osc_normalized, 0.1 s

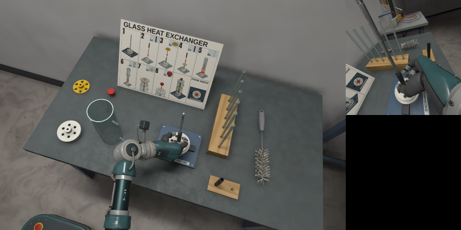R 612 -501 113, 77 -15 -62, -18 -98 2, 16, tips 15 25 124, 15 69 125, 6 43 69, -10 41 61, -22 41 55. Base. Camera 289 -538 918, 45 9 -89, 28 -96 4

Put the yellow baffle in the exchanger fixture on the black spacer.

[-0.034, 0.005, 0.006, 0.000, 0.000, 0.000, 0.65, 0.000, 0.000, 0.000, 0.000, 0.000, 0.000, 0.000, 0.000, 0.000, -0.006, 0.002, 0.007, 0.001, 0.007, -0.004, 0.000, 0.000, 0.000]
